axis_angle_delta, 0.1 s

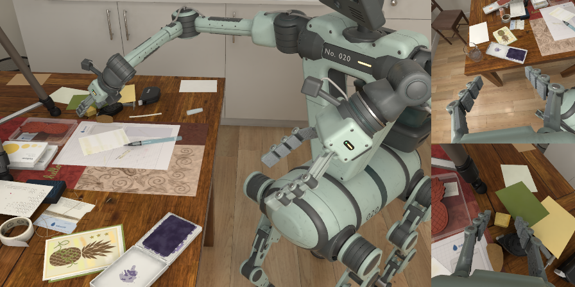R 541 -581 24, 14 -69 -71, -98 -19 0, 58. L 568 174 214, 52 -48 -71, -68 -73 0, 96. Camera 972 515 628, -54 -64 -55, -76 65 0

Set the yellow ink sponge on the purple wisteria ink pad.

right position: 0.0 0.0 0.0; gripper: 2.0
